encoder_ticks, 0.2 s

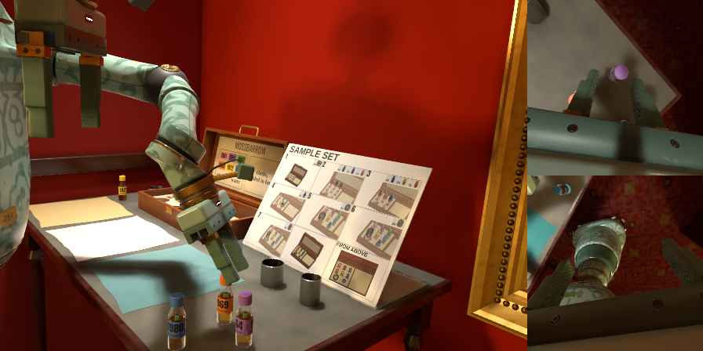R joints 115 55 -89 127 -111 119 -147, 352 -213 1159, 0 0 -100, 0 -100 0, 110. L joints 86 6 -107 85 -149 73 59, 532 -44 922, 48 -12 -87, -25 -97 0, 41. Torso joints 375. Base. Camera 557 -681 1200, 2 98 -19, 100 -1 5
3354,2668,1038,3494,785,3405,379,110,3032,2116,828,3012,349,2884,2720,41,375,0,0,2048

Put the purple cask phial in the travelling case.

3354,2668,1038,3494,786,3405,380,110,3023,2099,832,2985,353,2869,2707,41,375,0,0,2048
